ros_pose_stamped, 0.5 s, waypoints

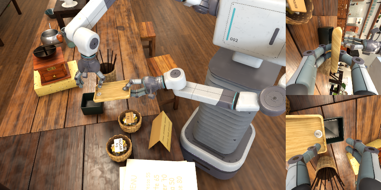R 614 -530 942, 10 -13 -99, 58 -80 17, 65, tips 0 -42 145, 12 40 147, -12 40 147. L 531 -384 919, 57 -78 -26, 16 -21 97, 0, tips 0 9 145, 12 -8 146, -12 -8 146. Camera 1017 95 1592, -54 -43 -72, -59 81 -4
right_pose: {position: {x: 0.6137, y: -0.5304, z: 0.9421}, orientation: {x: 0.947, y: 0.310, z: 0.029, w: 0.078}}
right_gripper: {position: 0.0652}
right_thumb: {thumb_x: 0.0000, thumb_y: -0.0419, thumb_z: 0.1453}
right_index: {index_x: 0.0115, index_y: 0.0404, index_z: 0.1468}
right_middle: {middle_x: -0.0115, middle_y: 0.0404, middle_z: 0.1468}
left_pose: {position: {x: 0.5312, y: -0.3838, z: 0.9192}, orientation: {x: 0.754, y: 0.248, z: 0.189, w: 0.579}}
left_gripper: {position: 0.0001}
left_thumb: {thumb_x: 0.0000, thumb_y: 0.0091, thumb_z: 0.1448}
left_index: {index_x: 0.0115, index_y: -0.0081, index_z: 0.1459}
left_middle: {middle_x: -0.0115, middle_y: -0.0081, middle_z: 0.1459}

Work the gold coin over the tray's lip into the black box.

right_pose: {position: {x: 0.6155, y: -0.5326, z: 0.9334}, orientation: {x: 0.947, y: 0.310, z: 0.029, w: 0.078}}
right_gripper: {position: 0.0657}
right_thumb: {thumb_x: 0.0000, thumb_y: -0.0415, thumb_z: 0.1454}
right_index: {index_x: 0.0115, index_y: 0.0407, index_z: 0.1468}
right_middle: {middle_x: -0.0115, middle_y: 0.0407, middle_z: 0.1468}
left_pose: {position: {x: 0.5308, y: -0.3839, z: 0.9197}, orientation: {x: 0.753, y: 0.248, z: 0.189, w: 0.580}}
left_gripper: {position: 0.0000}
left_thumb: {thumb_x: 0.0000, thumb_y: -0.0098, thumb_z: 0.1352}
left_index: {index_x: 0.0115, index_y: 0.0122, index_z: 0.1352}
left_middle: {middle_x: -0.0115, middle_y: 0.0128, middle_z: 0.1345}
